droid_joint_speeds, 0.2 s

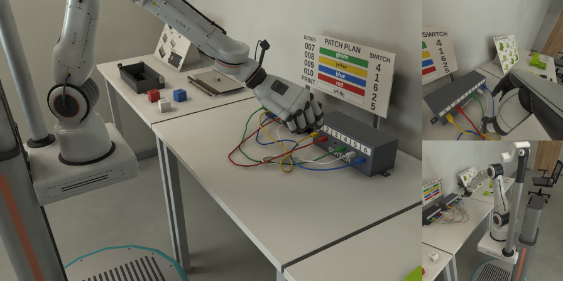R joints 29 13 118 -77 10 119, 636 -311 157, 45 12 -88, 33 -94 4, 41, tips 22 23 177, 21 110 178, 8 62 105, -14 57 93, -30 56 85. Torso joints 488. Base. Camera -31 -1128 663, 36 81 -47, 89 -44 -7

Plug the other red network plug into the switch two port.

[0.47, -0.12, 0.16, -0.31, -1.03, 0.34, 0.69, 0.000, 0.000, 0.000, 0.000, 0.000, 0.000, 0.000, 0.000, 0.000, 0.000, 0.000, 0.000, 0.000, 0.000, 0.000, 0.000, 0.000, 0.000, 0.00]
